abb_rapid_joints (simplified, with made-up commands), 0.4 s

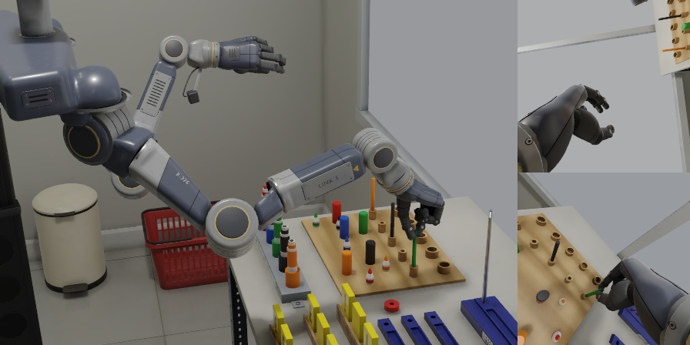R joints 47 63 -49 59 48 -68 -6, 648 -404 101, 0 0 -100, 100 3 0, 0, tips 15 36 124, 16 54 126, 6 44 68, -10 40 60, -21 39 55. L joints -52 46 46 117 -2 -70 -89, 575 89 324, 88 25 -41, -40 85 -34, 33, tips 15 -22 124, 24 -71 125, 6 -71 125, -10 -40 66, -21 -39 59. Torso joints 594. Base. Camera -236 -1629 905, 37 83 -41, 91 -42 -4
T_ROB_R: MoveAbsJ [47.0,62.7,-49.0,59.3,48.0,-68.5,-6.5], v10, fine, tool0;
T_ROB_R: g_MoveTo 0.0;
T_ROB_R: Set_thumb [14.7,35.8,124.1];
T_ROB_R: Set_index [16.3,53.5,125.8];
T_ROB_R: Set_middle [6.4,43.9,68.2];
T_ROB_R: Set_ring [-9.6,39.9,60.5];
T_ROB_R: Set_little [-20.8,39.4,54.8];
T_ROB_L: MoveAbsJ [-52.0,46.3,46.2,117.2,-1.8,-70.5,-89.5], v10, fine, tool0;
T_ROB_L: g_MoveTo 33.2;
T_ROB_L: Set_thumb [15.0,-22.4,124.0];
T_ROB_L: Set_index [23.8,-70.5,125.4];
T_ROB_L: Set_middle [5.8,-70.8,125.3];
T_ROB_L: Set_ring [-9.5,-40.1,66.4];
T_ROB_L: Set_little [-21.2,-39.0,59.4];
Set_torso [593.5];
Set_base [0.0,0.0,0.0];

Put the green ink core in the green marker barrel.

T_ROB_R: MoveAbsJ [47.9,64.5,-47.4,62.7,49.5,-73.3,-5.2], v100, fine, tool0;
T_ROB_R: g_MoveTo 0.1;
T_ROB_R: Set_thumb [15.8,47.9,120.0];
T_ROB_R: Set_index [18.1,41.4,121.4];
T_ROB_R: Set_middle [6.4,44.0,63.8];
T_ROB_R: Set_ring [-9.6,40.9,57.5];
T_ROB_R: Set_little [-21.2,40.4,51.8];
T_ROB_L: MoveAbsJ [-52.0,46.3,46.2,117.3,-1.8,-70.5,-89.4], v10, fine, tool0;
T_ROB_L: g_MoveTo 33.1;
T_ROB_L: Set_thumb [15.2,-22.3,124.0];
T_ROB_L: Set_middle [5.8,-71.0,125.4];
T_ROB_L: Set_ring [-9.6,-40.2,66.6];
T_ROB_L: Set_little [-21.1,-39.4,59.9];
Set_base [-0.1,-0.2,0.0];
